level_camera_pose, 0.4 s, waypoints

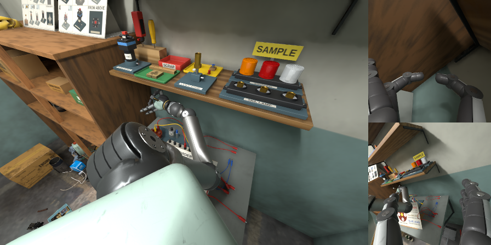R 418 236 -106, 3 7 100, 94 34 -5, 126, tips 0 -75 145, 23 74 147, 0 74 147, -23 74 147. L -203 447 705, -71 12 70, 50 -61 61, 21, tips 0 20 129, 23 -103 129, 0 -18 131, -23 -102 130. Base. Head 61 43. Camera 811, 0 68 73, 100 0 0
R604559224503507600594534495126t500500500i500500500m500500500r500500500 L449612426429512570550439561021t500500500i500500500m500500500r500500500 B500500500 E500500

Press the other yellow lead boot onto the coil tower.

R604559223503507600594534495126 L478630413415534541532469590020r500499499 E499500
